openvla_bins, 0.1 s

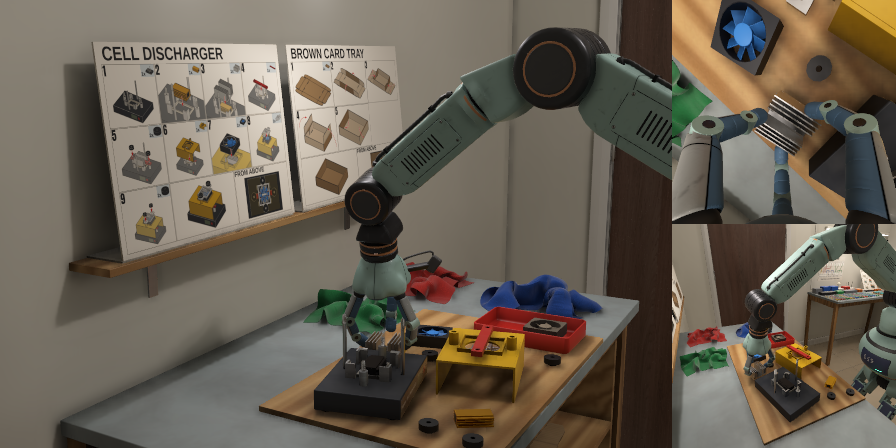R 83 185 1360, 10 91 40, -29 42 -86, 53, tips 0 -30 144, 34 15 146, -33 15 146. Base. Camera 495, -1 -98 -20

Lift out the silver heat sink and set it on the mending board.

128 128 128 128 128 128 68 128 125 129 132 130 129 125 130 130 128 128 128
